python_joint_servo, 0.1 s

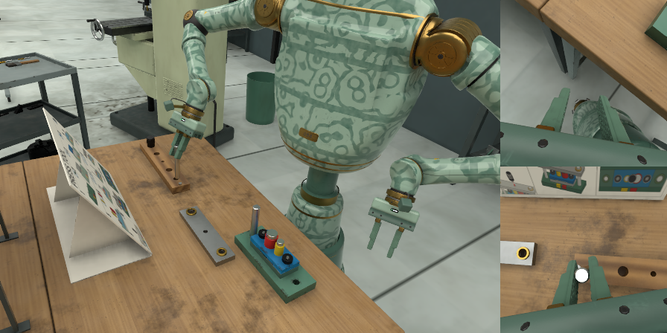R joints 16 77 -63 128 33 -62 -90, 322 -347 129, 48 -2 -88, -1 -100 2, 15. L joints -12 64 -65 132 4 -82 -61, 171 279 65, 46 9 -88, 17 -99 -1, 39. Torso joints 512. Base. Camera 935 440 699, -67 -53 -52, -66 75 8
right.servo_j([0.285, 1.349, -1.092, 2.229, 0.568, -1.074, -1.562])
right.gripper.move(0.015)
left.servo_j([-0.203, 1.109, -1.134, 2.304, 0.061, -1.427, -1.059])
left.gripper.move(0.039)
torso.move(0.512)
base.move(0.000, 0.000, 0.000)

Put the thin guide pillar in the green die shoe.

right.servo_j([0.344, 1.220, -1.076, 2.280, 0.669, -1.297, -1.533])
right.gripper.move(0.008)
left.servo_j([-0.203, 1.110, -1.134, 2.304, 0.062, -1.426, -1.059])
